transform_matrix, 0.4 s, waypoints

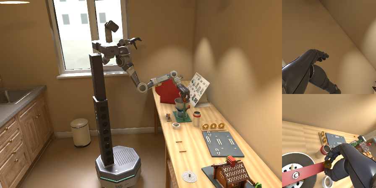R 521 -527 225, 1 0 -100, 42 -91 0, 18, tips 11 30 124, 25 63 125, 5 64 125, -10 43 56, -22 41 51. L 521 419 600, 73 22 -64, -62 -19 -76, 96, tips 15 12 123, 21 -106 124, 4 -106 125, -13 -107 122, -28 -104 102. Base. Camera -513 -1873 942, 38 85 -37, 90 -43 -4
right matrix: 0.909 0.417 0.008 0.521 0.417 -0.909 -0.001 -0.527 0.007 0.004 -1.000 0.225; gripper: 0.018; thumb: 0.011 0.030 0.124; index: 0.025 0.063 0.125; middle: 0.005 0.064 0.125; ring: -0.010 0.043 0.056; little: -0.022 0.041 0.051
left matrix: 0.291 -0.617 0.731 0.521 -0.957 -0.185 0.224 0.419 -0.003 -0.765 -0.644 0.600; gripper: 0.096; thumb: 0.015 0.012 0.123; index: 0.021 -0.106 0.124; middle: 0.004 -0.106 0.125; ring: -0.013 -0.107 0.122; little: -0.028 -0.104 0.102
base: 0.000 0.000 0.000

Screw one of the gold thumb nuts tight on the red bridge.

right matrix: 0.946 0.325 0.007 0.522 0.325 -0.946 -0.001 -0.527 0.006 0.003 -1.000 0.225; gripper: 0.003; thumb: 0.023 0.068 0.105; index: 0.021 0.043 0.116; middle: 0.005 0.044 0.115; little: -0.021 0.041 0.052
left matrix: 0.291 -0.617 0.731 0.520 -0.957 -0.185 0.224 0.419 -0.003 -0.765 -0.644 0.600
